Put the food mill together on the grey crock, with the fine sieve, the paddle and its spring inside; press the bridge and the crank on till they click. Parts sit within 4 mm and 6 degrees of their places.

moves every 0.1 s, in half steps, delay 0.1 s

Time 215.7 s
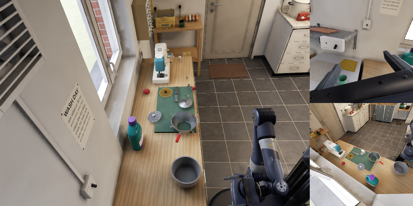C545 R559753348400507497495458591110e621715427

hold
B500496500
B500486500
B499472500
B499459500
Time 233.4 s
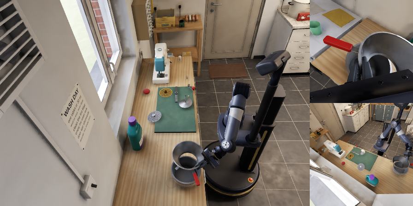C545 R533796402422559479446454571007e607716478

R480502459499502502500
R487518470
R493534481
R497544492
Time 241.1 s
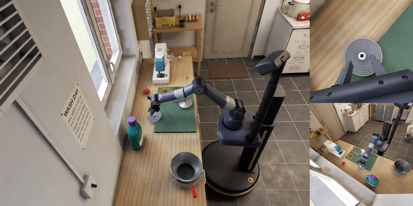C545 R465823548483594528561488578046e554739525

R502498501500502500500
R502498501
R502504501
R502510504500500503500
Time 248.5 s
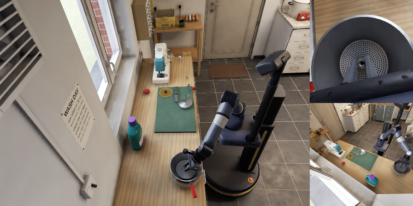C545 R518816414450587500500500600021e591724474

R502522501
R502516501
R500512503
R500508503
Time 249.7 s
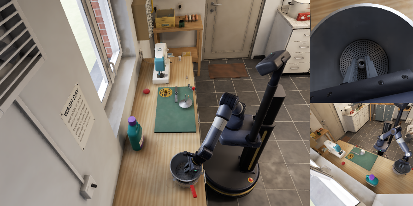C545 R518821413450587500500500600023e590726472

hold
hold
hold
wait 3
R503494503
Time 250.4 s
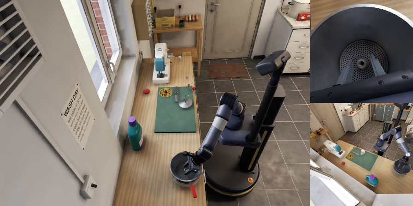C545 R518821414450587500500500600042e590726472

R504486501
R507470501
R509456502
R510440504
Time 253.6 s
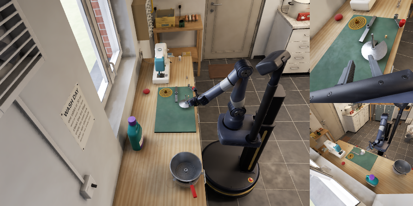C545 R539805559459565564584500554036e620704520

R511514576506516502500
R505508552503510503500
R504504532503508503500
R502502515
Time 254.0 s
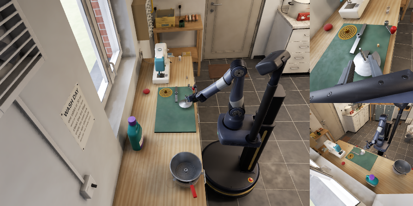C545 R541807573465562570590500544036e612705522

hold
hold
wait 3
R498502499
hold
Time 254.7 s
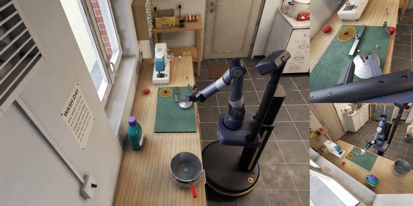C545 R541807574466562571590500544036e612705522

hold
hold
R498508509
R493518517
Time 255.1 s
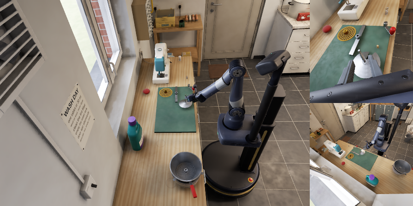C545 R540808574466562571590500544036e611705522

R485528529
R482536535
R482536535
R485528532
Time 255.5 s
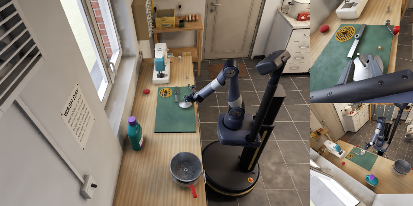C545 R537815580466562571590500544036e602707526

R492518522
R495510512
R498504506
hold
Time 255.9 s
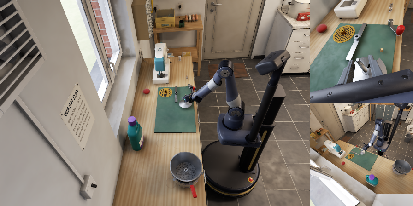C545 R535818584466562571590500544036e596710529

hold
R500498500500500500464
hold
hold
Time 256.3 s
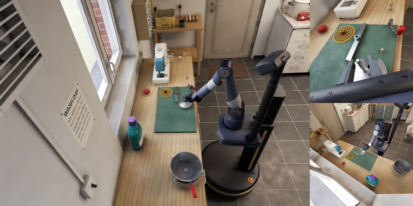C545 R535818585466562571590500544029e595710530

R503500500
hold
hold
hold
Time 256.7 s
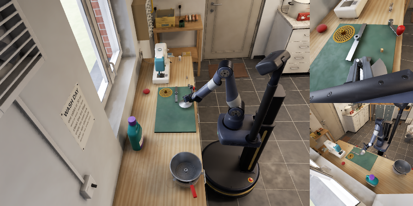C545 R535818584466562571590500544009e596710529

hold
R500494500
R500484500
R500472500
R501460498
R501448493502498501500
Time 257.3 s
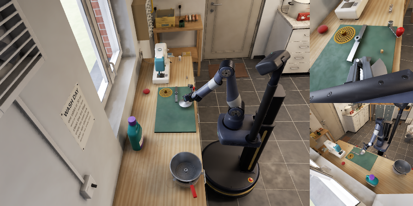C545 R535815584466562571590500544009e598709528

R499440483502496501500
R495440466500492500500
R492444448500490500500
R491450428500486500500
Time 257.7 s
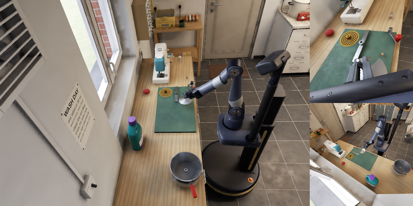C545 R534803580463562570589500546009e610705524

R489456413500482500500
R487464403500480500500
R488470396500480500500
R486478395500480500500
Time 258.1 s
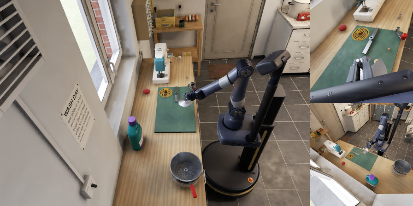C545 R532793559454561564581500558009e625704520

R486480392499478502500
R486486392499478502500
R486486389500478500500
R486488389498480499500
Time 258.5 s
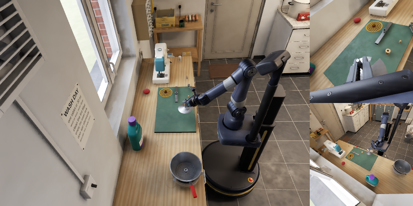C545 R529789539445561557572500569009e628704520

R486490389498480499500
R486490392500478500500
R486488389499478502500
R486488389499480502500
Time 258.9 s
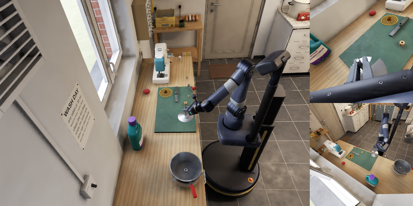C545 R526787515438562548561499579009e625704520

R486488389500480500500
R487488387500478500500
R487488387500478500500
R487488387499478502500
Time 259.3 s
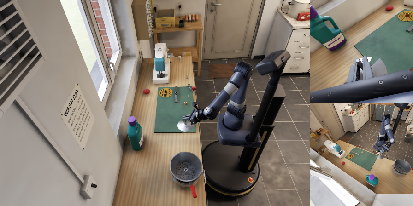C545 R524784491431562538548499588009e619705515

R486490392499478502500
R487488390500478500500
R487488390500480500500
R488488389499478502500
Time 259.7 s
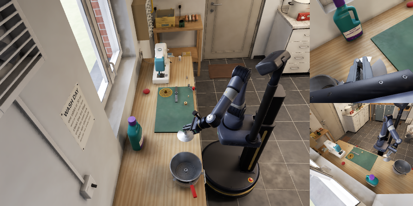C545 R521781464426562526532499595009e612707504

R488492389499478502500
R489496392500478500500
R489500392500480500500
R490506396499480502500
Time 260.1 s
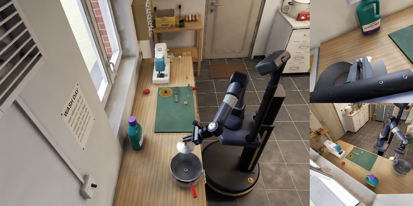C545 R518780442423562515519499598009e608709496

R492512400497480500500
R492512416498482499500
R493510432500486500500
R494506455499490502500
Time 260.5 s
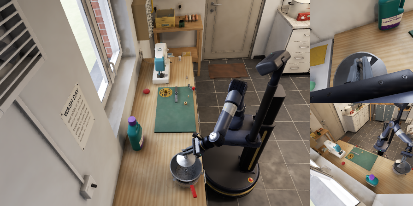C545 R516782421422562504505500600009e603714485

R498504472499494502500
R499500489500496500500
R501500498500498500500
hold
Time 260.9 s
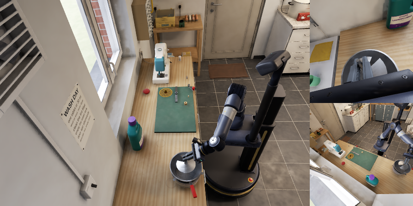C545 R516783413421562500499500600009e602716481

hold
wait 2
R500496503
R502496504
hold
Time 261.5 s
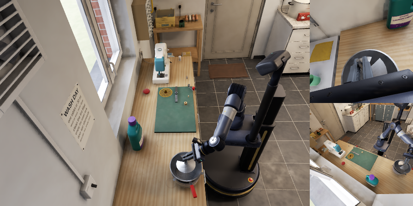C545 R516783413421562500499500600009e602716481

hold
hold
R502512501
R502530501
R502550501
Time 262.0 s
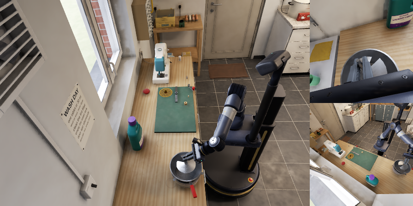C545 R516785413421562500500500600009e602716481

R503560503499500502500
R502558504
R500546503
R500534503
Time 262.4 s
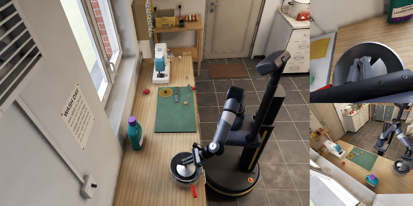C545 R516798414421561500500500600009e600719477

R502524501
R502518501
R502516501
R502512504
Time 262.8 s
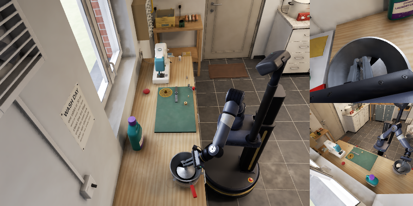C545 R516803413421561500500500600009e598721474

R500508503
R502504501
R502500501
hold
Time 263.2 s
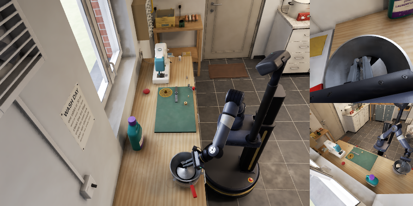C545 R516805414421561499499500600009e598722474

hold
R500498503500500500522
hold
hold
hold
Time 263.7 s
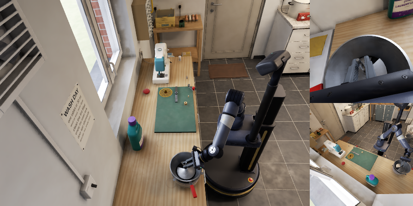C545 R516805414421561500499500600022e598722474

R502500501
hold
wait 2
R504492501
R510486501
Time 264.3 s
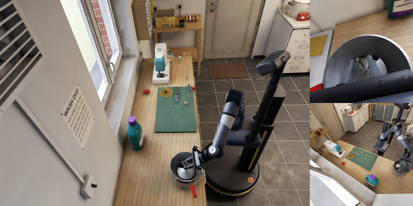C545 R516805414421561500499500600031e598722474

R519476503
R526466504
R531460514500502500500
R533460526500504500507
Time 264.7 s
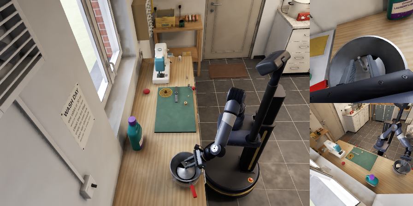C545 R519800414421561499499500600031e600719476

R530466548500508500500
R526474565500514500500
R517486587501518498500
R511496600501520498500
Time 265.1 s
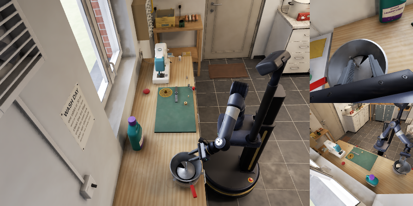C545 R526793425421561505507500600038e607713486

R507500610498520499500
R507502613498520499500
R508502616501522498500
R509502614501522498500
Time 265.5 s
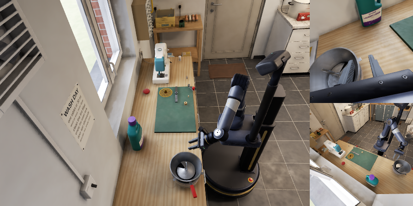C545 R528793446423562515520501598038e609709495

R509502611500522500500
R509502614500522500500
R508502616501522498500
R509502614501522498500
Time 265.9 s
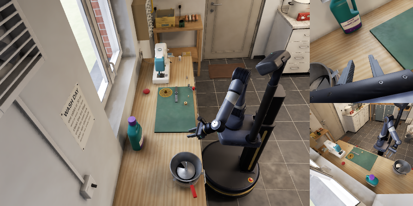C545 R529794470427562527535500594038e614706506

R509502614500522500500
R509502614498522499500
R509506614498522499500
R509508614501524498500
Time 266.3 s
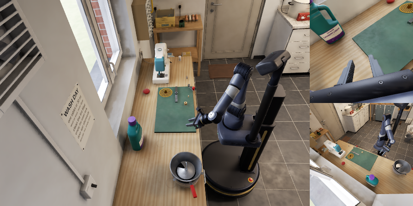C545 R531795494432563538550500587038e619705515

R509510611501522498500
R509510611500522500500
R510510613500522500500
R510512613500522500500
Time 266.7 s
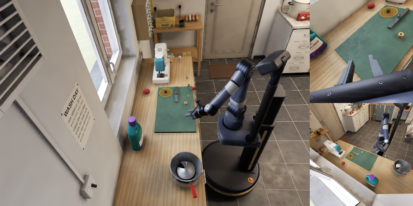C545 R534797522441564550565500576038e625704520

R509512614500522500500
R510512613501522498500
R509512611501522498500
R509512611500522500500
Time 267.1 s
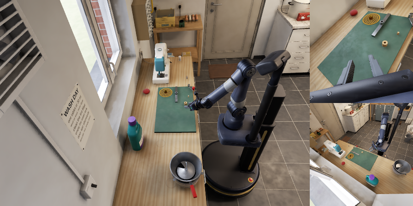C545 R536800543449564557575500566038e625704520

R509512611500520500500
R509512611500520500500
R507512610500522500500
R509514611500522500500
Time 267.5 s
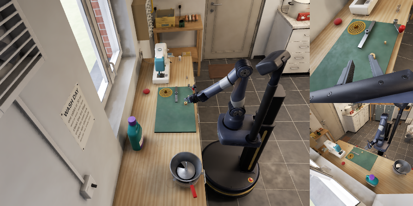C545 R538803570460565565586501552038e617705522

R510514610501522498500
R510516613501522498500
R509518611500522500500
R510520610500522500500
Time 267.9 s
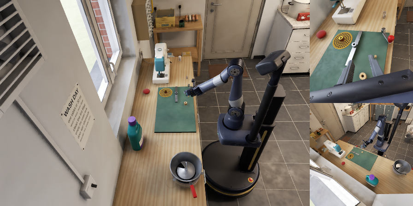C545 R540806591470565570592500539038e609706527

R510522610500520500500
R510522607500520500500
R510522610500522500500
R510522610500522500500
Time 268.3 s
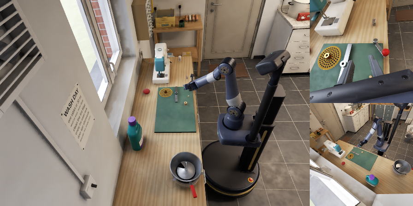C545 R543811616483566573597500522038e597711542

R510522610500522500500
R510522607500522500500
R510522607500520500500
R509522609500520500500
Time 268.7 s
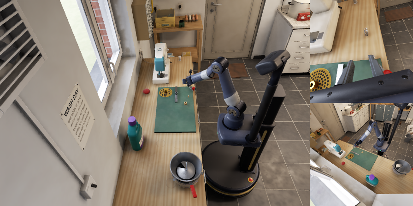C545 R545816637494567574600500508038e591717552

R508520603501520498500
R509520599501520498500
R509518587500518500500
R506514569502514501500
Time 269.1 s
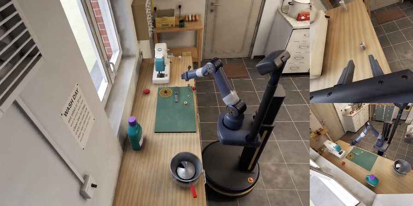C545 R547821662507567574600500491038e584730569

R504508546502508501500
R502504528500506500500
R501500514
R500500503
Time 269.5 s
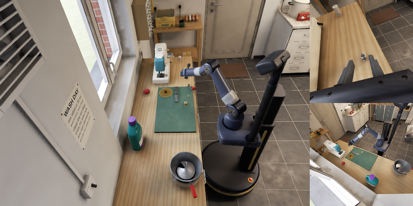C545 R548823671511567573599500485038e583735573

hold
hold
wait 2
R500498497
R501498496
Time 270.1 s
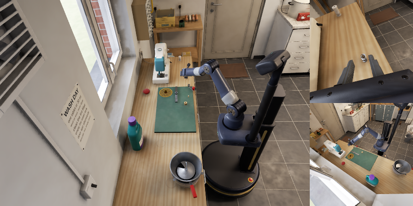C545 R548823671512567573599500484038e583735574

hold
hold
hold
R503506505
R506512511
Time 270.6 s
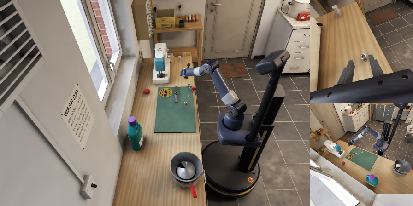C545 R548823671512567573599500484038e583735574

R508520521
R507524528
R509526529
R507522525
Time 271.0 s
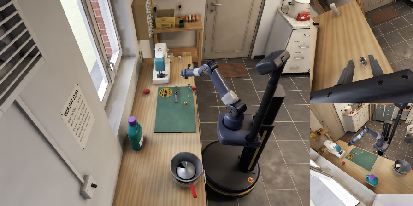C545 R549829677512567573599500484038e582740579

R504516517
R502508510
hold
hold
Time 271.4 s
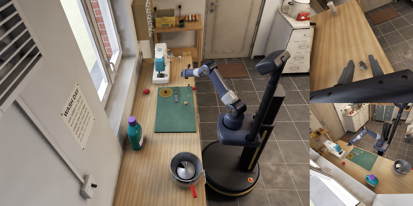C545 R550831680512567573599500484038e582743581

R501498498502500501462
hold
hold
hold
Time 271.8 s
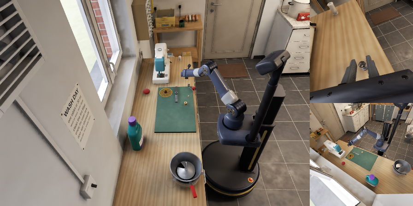C545 R550831680511567573599500484017e582743581

hold
hold
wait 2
R500492497
R500482497
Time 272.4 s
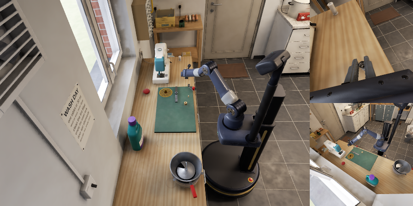C545 R550831680511567573599500484016e582743581

R501468498
R501458498
R499450489500498500500
R497444476500496500500
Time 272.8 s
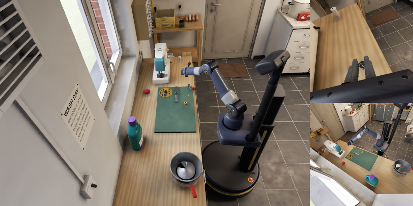C545 R550823679511567574599500485016e584738578

R496448456500492500500
R493458435500488500500
R489470416500484500500
R486478400500482500500
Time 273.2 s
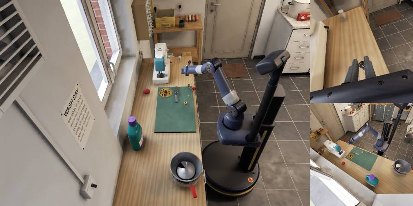C545 R548814668506567574600500492016e587730571

R484482390498480499500
R486484389498478499500
R485484386500478500500
R486486389499480502500
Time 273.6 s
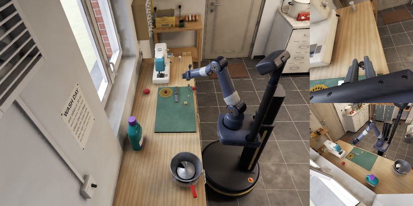C545 R545810645494566575600500508016e591719556

R486486389497480500500
R484484388498478499500
R486484389500478500500
R485486386499478502500
